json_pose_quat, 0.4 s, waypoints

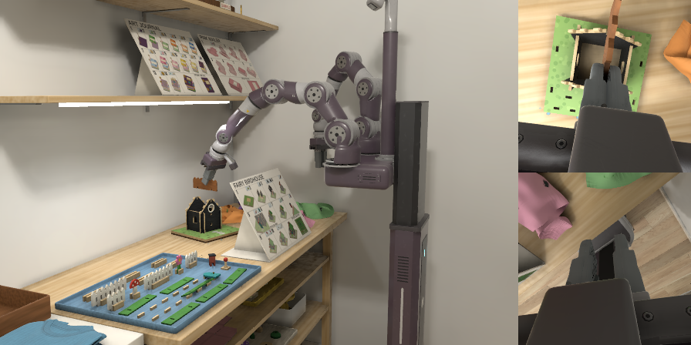R 299 -299 250, -1 0 -100, -48 -88 0, 21. L 636 142 221, 48 -14 -86, -29 -96 0, 5. Base. Camera -447 1951 550, 42 -90 -14, -91 -42 -1
{"right": {"position": [0.299, -0.299, 0.250], "rotation": [0.001, -0.969, 0.247, 0.005], "gripper": 0.021}, "left": {"position": [0.636, 0.142, 0.221], "rotation": [0.038, 0.955, -0.141, 0.259], "gripper": 0.005}, "base": [0.000, 0.000, 0.000]}

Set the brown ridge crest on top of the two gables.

{"right": {"rotation": [0.002, -0.969, 0.247, 0.005]}, "left": {"position": [0.651, 0.140, 0.196], "rotation": [0.037, 0.955, -0.141, 0.259], "gripper": 0.000}}
